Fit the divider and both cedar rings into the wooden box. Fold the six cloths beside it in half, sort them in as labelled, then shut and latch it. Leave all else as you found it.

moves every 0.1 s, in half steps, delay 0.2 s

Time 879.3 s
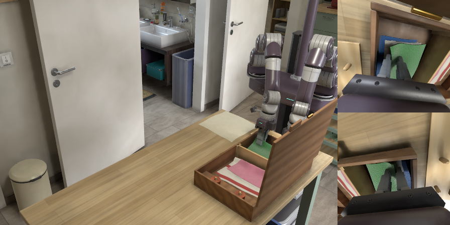C528 R612727592489599490571515569018e623617644 L636726567489599490429485431019e660606596

R506466508507500492500 L506466508505500493500
R502462504504500496500 L502462504504500496500
R498462501503500496500 L497460499504500496500
R496462500503500496514 L497462499503500496516
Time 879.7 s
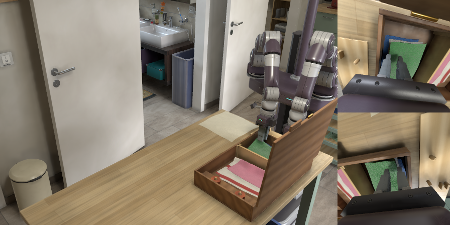C528 R613721593494600495572508569021e622614646 L637720568494600495428492431019e662602599

R492462497 L492462497
R489464496500500500515 L489464496498500501521
R488464495499500503500 L487464496
R488464495497500504515 L487464496499500503515
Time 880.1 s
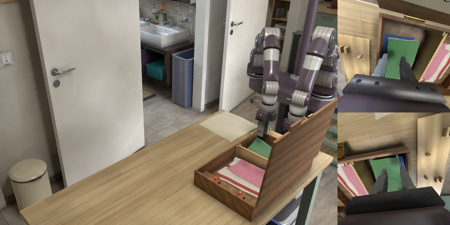C528 R611713592496600496572506569050e621611648 L636712567496600495428494431051e664598602

R488464495 L488464495499500503500
R490468498498500501500 L489468496496500502500
R493480499498500501500 L493478499
R496492502
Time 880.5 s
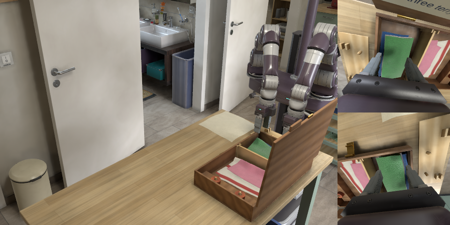C528 R609706591494600494572508569065e621608650 L633705565494600494428492431066e665595605

hold
hold
hold
R481494537500500500504 L479496538502500499503
R460492572502500499507 L457494574502500499506
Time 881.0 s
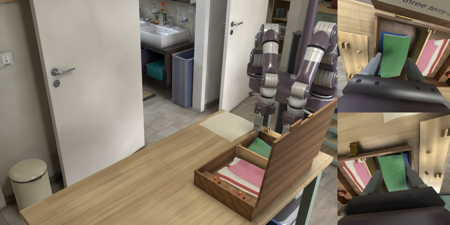C528 R609705590494600494572508569065e621607651 L633704565494600494428491431066e666595605

R450490591 L447492594502502499500
R450492592501500497503 L450492595504500498503
R455494588504500498500 L451494590504500498500
R457496583504500498500 L454498586504500498500
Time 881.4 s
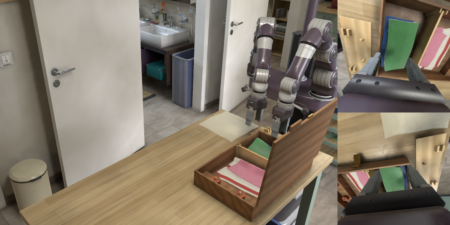C528 R599704607495600494572507569075e616600660 L623703582495600495428493431075e661593613

R460500581504500498500 L458502586
R463504582504500498504 L462504584504500498504
R467508582504500498500 L466508582504500498500
R468510579504500498500 L467510582505502497500
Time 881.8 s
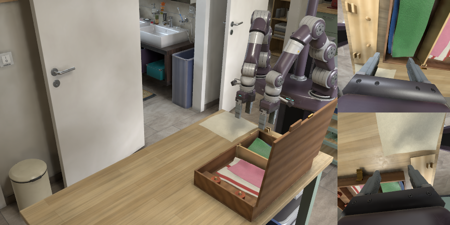C528 R591704623497600496572505569079e612595669 L614704599497600496428495430079e656593622

R470512578505500497500 L467510582
R470512578505500497503 L469510581504500498504
R472514577 L468514579504500498500
R470516574503500501500 L469518576504500500500
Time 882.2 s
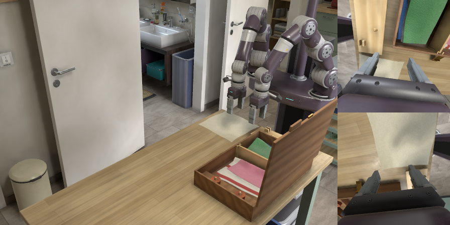C528 R584706640500600498572501569082e608593676 L607706616499600498428498431083e650595629

R470522569 L471522571504500500500
R472528564503500501500 L472526568
R473532561 L472530564
R473534561 L472534559
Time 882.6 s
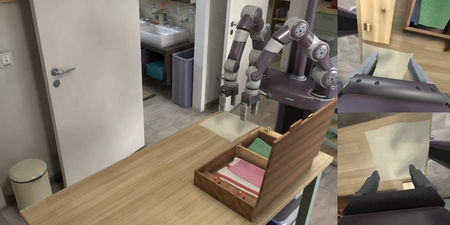C528 R578711654500600499572501569082e603593681 L601711630501600500428500431083e644599636

R472534559 L472534559
R474532556 L474532556
R484520535 L487520536
R496506513 L497506513
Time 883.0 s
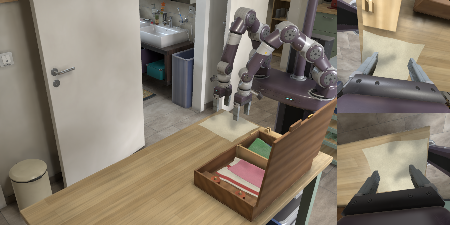C528 R572718666500600499572500570082e595597684 L595718642501600500428500431083e637605643

hold
L504498498
hold
hold
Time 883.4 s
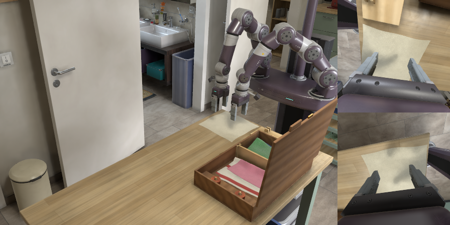C528 R571719668500600500572500570082e594597684 L594719644500600500428500431083e636606643

hold
R502500499 L504500498
hold
hold
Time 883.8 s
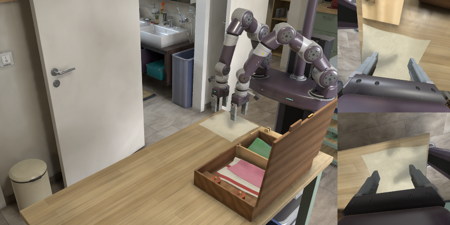C528 R571719668500600500572500569082e594597684 L594719644500600500428500431083e636606643

R502498499
hold
R502514504500502500500 L502514499500502500500
R501542511500506500500 L502544499500506500500
R498566514500508500500 L499566498500508500500
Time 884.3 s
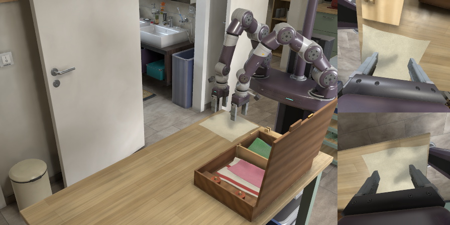C528 R571720667500600500572500569082e593598684 L594719644500600500428500431083e635607643

R497574515500508500500 L499572498500508500500
R497556513500506500500 L502556499501506502500
R502524508 L502528499499504503500
hold
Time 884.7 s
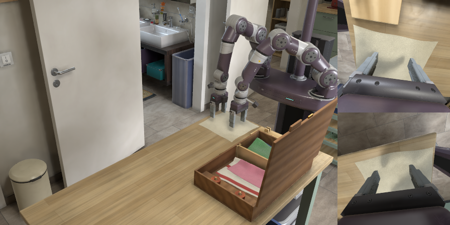C528 R570733670501600500576499565082e584609680 L594733643501600500424501435083e629617643

hold
R502498499
hold
hold
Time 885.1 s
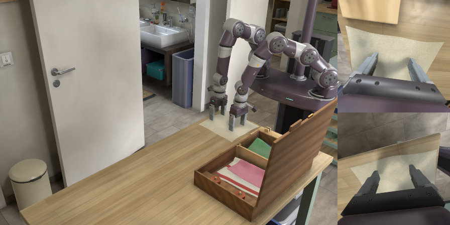C528 R570735671500600500576500565082e584609680 L594735643500600500424500436083e629617643

R503498501 L502498499
hold
hold
hold
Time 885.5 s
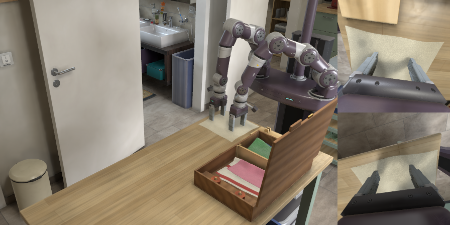C528 R570735671500600500576500565082e584609680 L593735643500600500424500436083e629617643

hold
R502502499 L502502499
R502504499 L504504498
R502506499 L504506500
R503506501 L503506501
